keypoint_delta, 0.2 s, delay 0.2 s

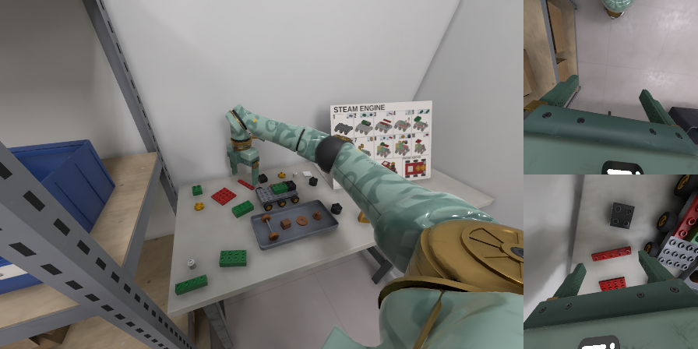R -64 385 521, 1 100 -1, 77 -1 -64, 94. L -401 277 -334, 1 100 0, 20 0 -98, 110. Base. Head -42 36. Camera 429, 0 59 81, 100 0 0

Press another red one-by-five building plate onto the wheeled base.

R499504500501498504498500500 L500500500 B500500500 E500500
